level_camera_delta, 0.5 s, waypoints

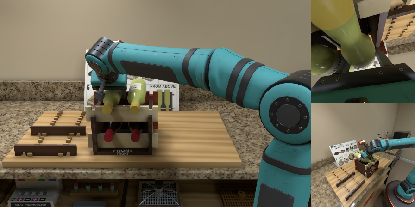R -148 374 1060, 0 76 65, -100 0 0, 68. Camera 1450, 0 36 93, 100 0 0

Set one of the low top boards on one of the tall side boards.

R490444453492487489500
